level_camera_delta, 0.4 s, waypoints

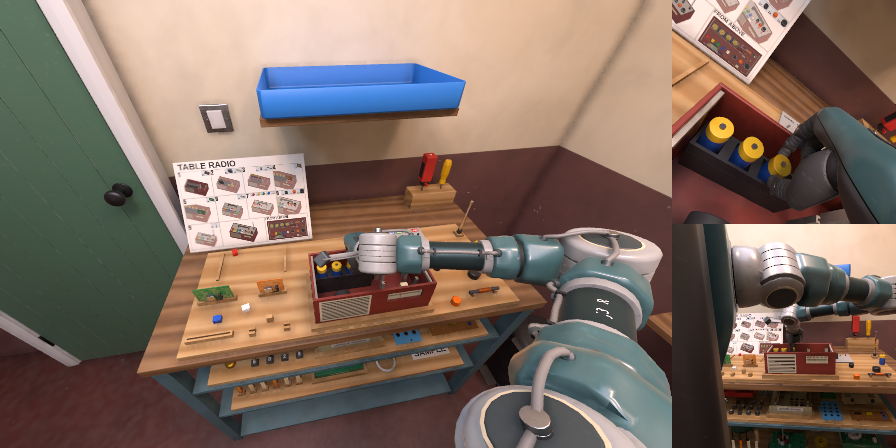R 41 511 444, -2 99 15, -16 -15 98, 11, tips 15 29 124, 16 65 125, 6 45 62, -10 43 56, -22 42 51. Base. Head -31 40. Camera 628, 0 64 77, 100 0 0

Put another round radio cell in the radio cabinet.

R499502500500500500502t500499500i500502500m500500500r500499500l501500500
